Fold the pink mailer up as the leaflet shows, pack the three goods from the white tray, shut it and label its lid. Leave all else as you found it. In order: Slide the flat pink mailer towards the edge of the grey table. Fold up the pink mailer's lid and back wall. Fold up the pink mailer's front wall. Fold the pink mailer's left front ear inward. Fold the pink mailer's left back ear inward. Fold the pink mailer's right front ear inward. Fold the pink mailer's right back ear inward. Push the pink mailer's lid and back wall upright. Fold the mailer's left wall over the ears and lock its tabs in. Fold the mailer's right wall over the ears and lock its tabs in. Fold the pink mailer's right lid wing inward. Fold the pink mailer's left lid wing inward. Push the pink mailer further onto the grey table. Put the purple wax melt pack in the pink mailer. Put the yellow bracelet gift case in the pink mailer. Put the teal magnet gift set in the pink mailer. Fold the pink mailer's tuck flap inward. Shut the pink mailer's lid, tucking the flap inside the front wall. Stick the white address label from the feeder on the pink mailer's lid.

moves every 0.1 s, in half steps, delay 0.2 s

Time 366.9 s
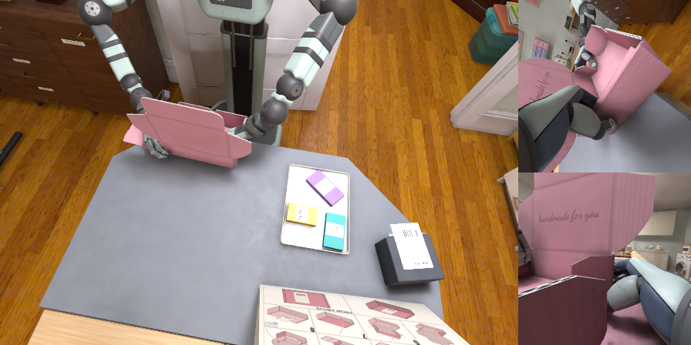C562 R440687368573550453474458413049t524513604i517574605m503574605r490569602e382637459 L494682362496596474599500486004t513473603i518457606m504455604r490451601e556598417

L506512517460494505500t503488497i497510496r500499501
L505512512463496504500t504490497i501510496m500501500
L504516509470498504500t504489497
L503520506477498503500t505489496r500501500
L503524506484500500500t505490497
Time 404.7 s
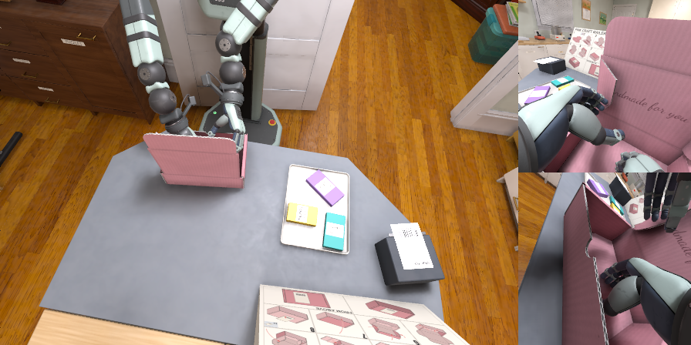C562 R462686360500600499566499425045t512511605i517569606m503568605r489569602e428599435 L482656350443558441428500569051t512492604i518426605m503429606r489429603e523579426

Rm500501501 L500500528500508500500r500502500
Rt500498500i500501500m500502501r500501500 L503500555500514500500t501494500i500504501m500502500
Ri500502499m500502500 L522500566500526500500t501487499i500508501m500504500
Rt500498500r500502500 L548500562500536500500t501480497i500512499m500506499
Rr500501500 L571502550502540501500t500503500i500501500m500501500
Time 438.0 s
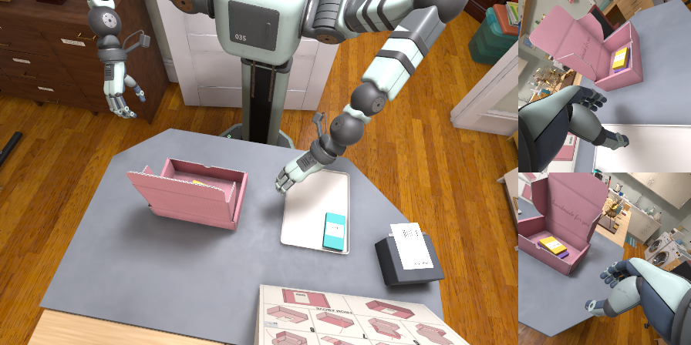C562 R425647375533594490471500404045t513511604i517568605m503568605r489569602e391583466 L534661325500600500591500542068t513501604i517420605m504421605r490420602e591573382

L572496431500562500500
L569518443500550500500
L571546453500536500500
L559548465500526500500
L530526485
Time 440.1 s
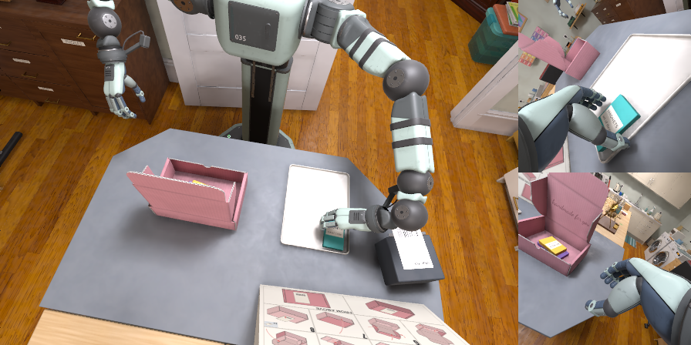C562 R425647374533594490471500404045t513511604i517568605m503568605r489569602e391583466 L566683305500600500598500480074t513504604i517417605m504418605r490417602e588608364

L493498505
L484498507
L480498507
L481500505
L488506505
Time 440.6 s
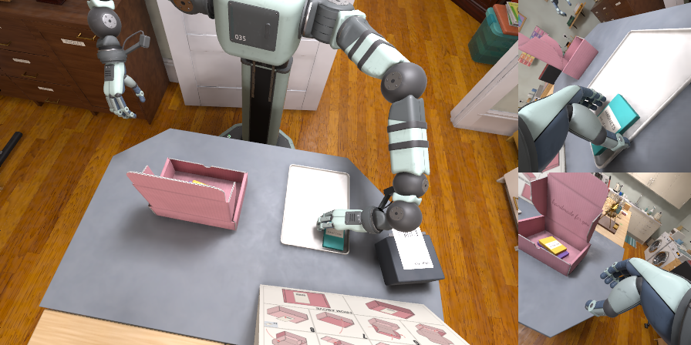C562 R425647375533594490471500404045t513511604i517568605m503568605r489569602e391583466 L565685305500600500598500480074t513504604i517417605m504418605r490417602e587609364

L495510504
L500508504
L501502503
hold
hold
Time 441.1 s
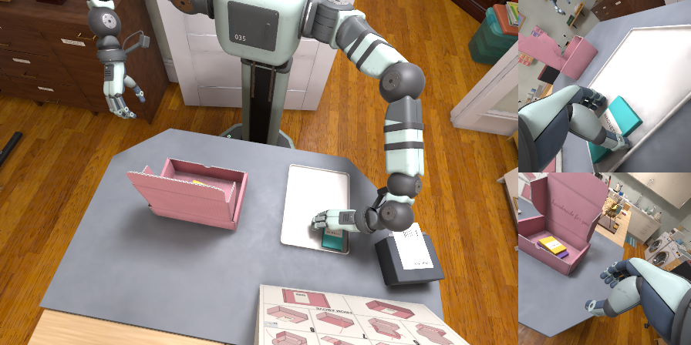C562 R425647375533594490471500404045t513511604i517568605m503568605r489569602e391583466 L561687305500600500598500480074t513504604i517417605m504418605r490417602e586609363

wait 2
Lt500496500i500504500m500504500r500505500
Lt500494500i500506500m500505500r500506500
Lm500505500r500506500
Lt500495500i500505500m500505500r500506500
Lt500494500i500505500m500505500r500506500
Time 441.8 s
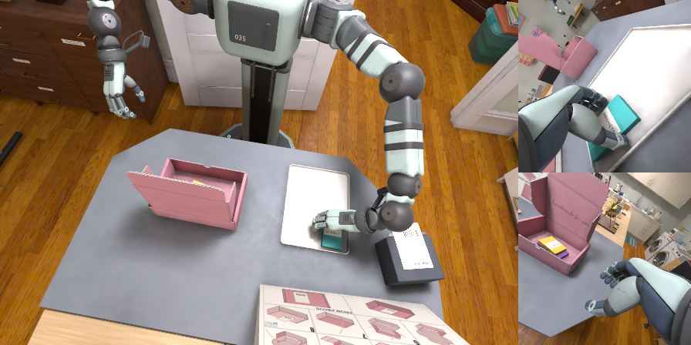C562 R425647375533594490471500404045t513511604i517568605m503568605r489569602e391583466 L562687305500600500598500480066t513500604i517422605m504421605r490422602e586609363

Li500506500m500505500r500506500
Lt500495500i500505500m500505500r500505500
Lt500495500i500505500m500505500r500505500
Lt499500500i501500500m500505500r500505500
Lm500502500r500500501
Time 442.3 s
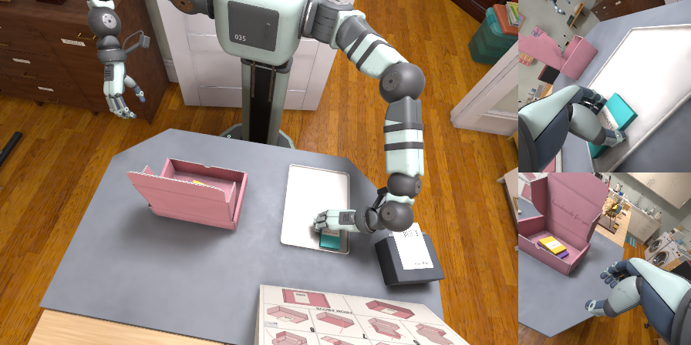C562 R425647375533594490471500404045t513511604i517568605m503568605r489569602e391583466 L562687305500600500598500480053t513494604i517428605m504428605r490430602e586609363

Lt500492500i500503500r500501500
Lt500484499i500508500m500501500
Lt501479498i499511499m500503499r500502500
Lt501481498m500505499r500503500
Lt501481498i500511499m500506499
hold
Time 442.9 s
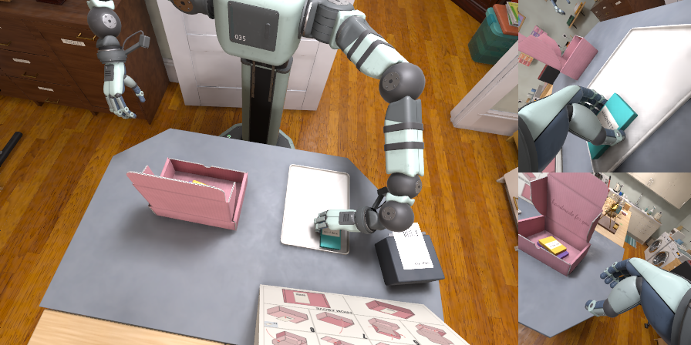C562 R425647375533594490471500404045t513511604i517568605m503568605r489569602e391583466 L562687305500600500598500480050t513493604i518430605m504430605r490430602e586609363

hold
Lt500481498
hold
L500498504
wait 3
L501444503
L501392503
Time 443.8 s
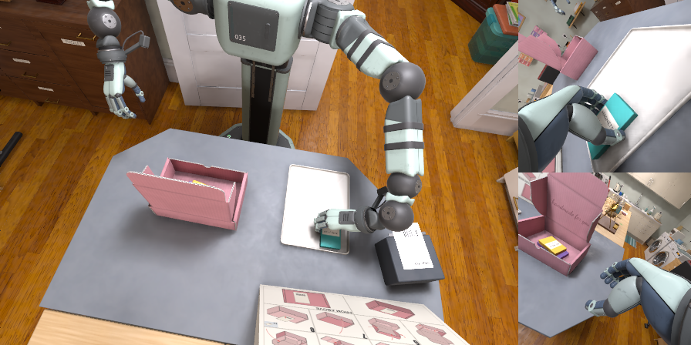C562 R425647375533594490471500404045t513511604i517568605m503568605r489569602e391583466 L561687306500600500598500480050t513493604i518430605m504430605r489431602e586609363

L501386505
L500408507500498500500
L495442509500482500500
L488472514500462500500
L470488532500446500500e532442544
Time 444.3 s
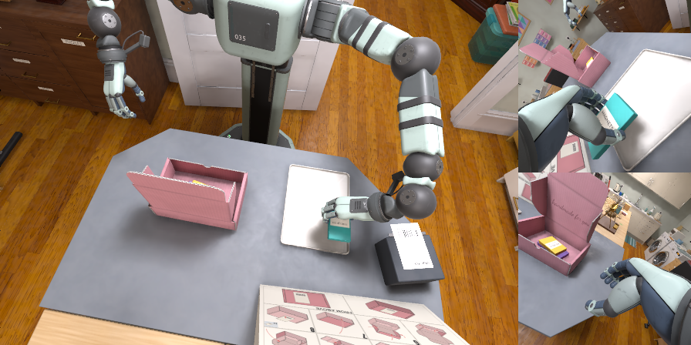C562 R425647375533594490471500404045t513511604i517568605m503568605r489569602e391583466 L561665306500600499598500481050t513493604i518430605m504430605r489431602e588595367

L454494552500438500500
L431494569501430498500
L408496581501422498500
L396498577500422500500
L391500562500426500500
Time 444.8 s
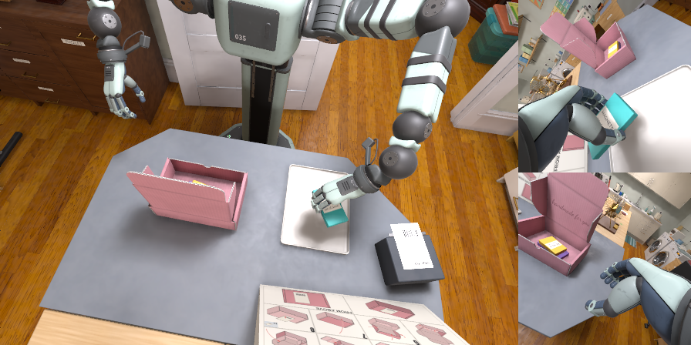C562 R425647374533594490471500404045t513511604i517568605m503568605r489569602e391583466 L553662314500600500597500526050t513493604i518430605m504430605r489431602e596579381

L385502545500438500500
L377502533500454500500
L373500529500466500500
L369500529500470500500e353486487
L375500530500470500500e360500499
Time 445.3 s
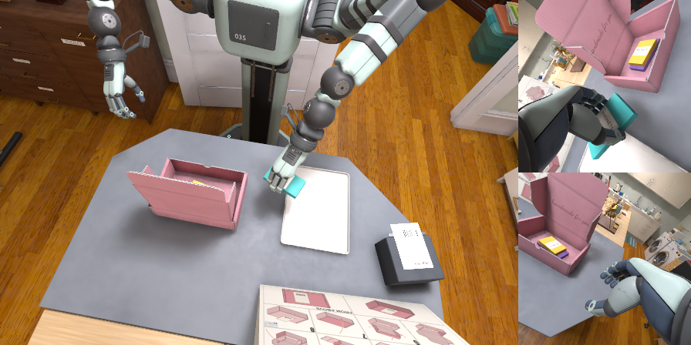C562 R425647375533594490471500404045t513511604i517568605m503568605r489569602e391582465 L523661330500600500561500579050t513493604i518430605m504430605r489431602e577566382

L383500528499472502500
L388504510499482502500
L388510487
L401518471
L421524464
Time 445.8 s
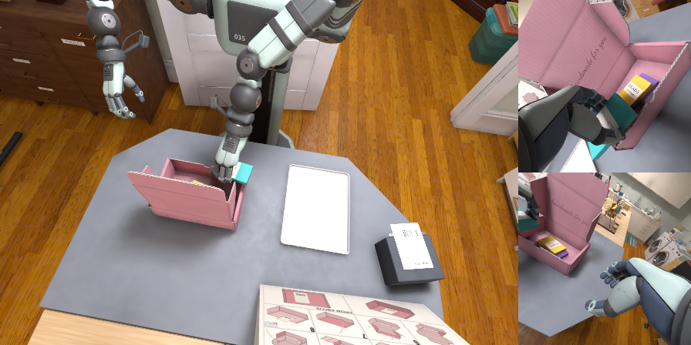C562 R425647375533594490471500404045t513511604i517568605m503568605r489569602e392583466 L485662336500600500537500593050t513493604i518430605m504430605r489431602e540566381

L451542472
L478566485499500502500
L496566495
L503542499
L504520500
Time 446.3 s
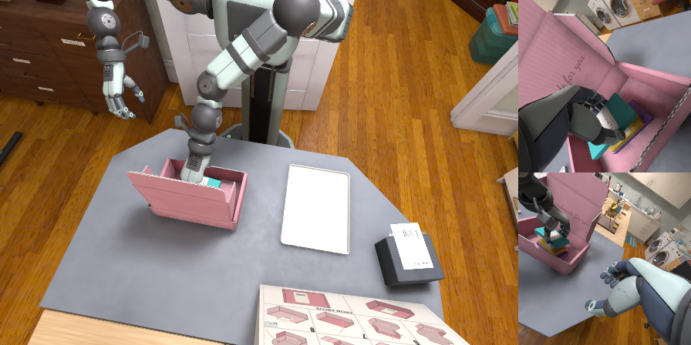C562 R425647375533594490471500404045t513511604i517568605m503568605r489569602e392583466 L466673328500600500536500593050t513493604i518430605m504430605r489431602e523581378

L503506502
hold
hold
L502500501500500500500
hold
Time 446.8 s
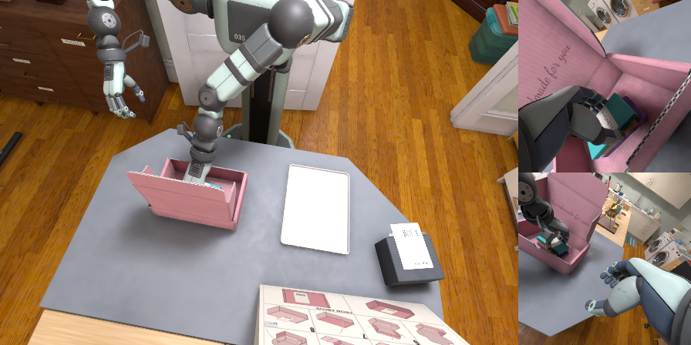C562 R425647375533594490471500404045t513511604i517568605m503568605r489569602e391583466 L466679328500600499536501593050t513493604i518430605m504430605r489431602e522585376

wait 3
Lt500489500i500506500m500503500r500502500
Lt500499500i500501500m500501500r500501500
Lt500501500i500499500m500499500r500499500
hold
Lt500501500i500499500m500498500r500498500
Li500499500r500498500
Lt500504500i500495500m500495500r500495500
Lt500507500i500491500m500492500r500491500
Lt500505500i500493500
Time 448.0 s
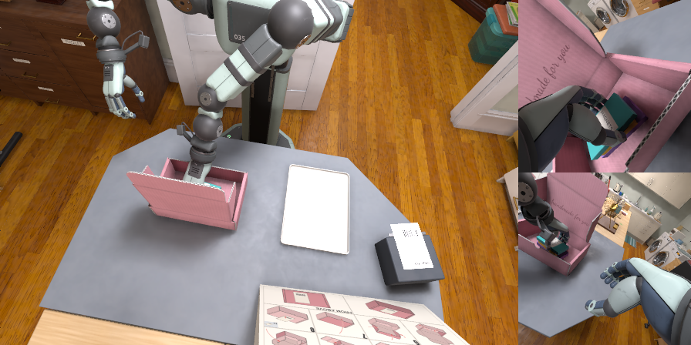C562 R425647375533594490471500404045t513511604i517568605m503568605r489569602e392583466 L466679328500600500536500593055t513496605i518428605m503428605r489429602e521585377

hold
hold
hold
L503496502
L503494502
L504474505
